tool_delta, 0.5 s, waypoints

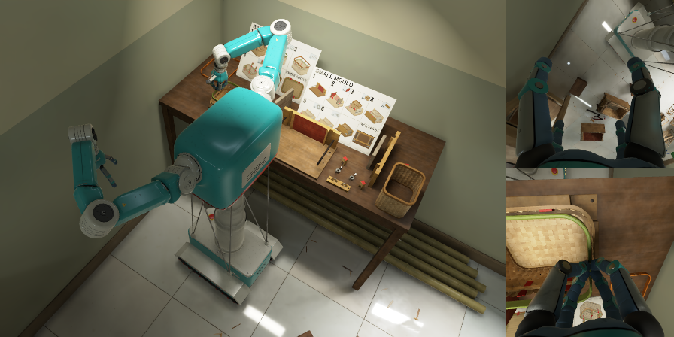R -95 1313 1477, -7 99 8, -18 -10 98, 1, tips 0 -6 121, 8 0 122, 0 8 123, -7 0 123. L -491 1167 819, 0 100 0, 58 0 81, 126, tips 0 73 123, 73 0 123, 0 -73 123, -73 0 123. Base. Camera 1461, 5 80 60, 100 -6 0

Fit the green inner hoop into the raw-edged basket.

R502500515499501498499t500530473i458501445m500458442r541501441 L500500500500500501500i500500500
